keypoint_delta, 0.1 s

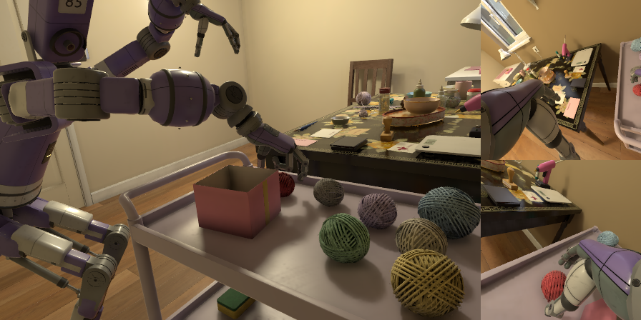R 73 277 757, 3 99 14, 97 0 -23, 76, tips 15 1 125, 24 92 126, 7 93 126, -10 40 66. L -68 -29 1043, 0 100 0, -100 0 -9, 96, tips 15 12 123, 21 -106 124, 4 -106 125, -13 -107 122. Camera 1041, -3 29 96, 100 9 0

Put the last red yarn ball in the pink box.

R500521500496500501504500499i500500500m500500500r500500500 L500500500
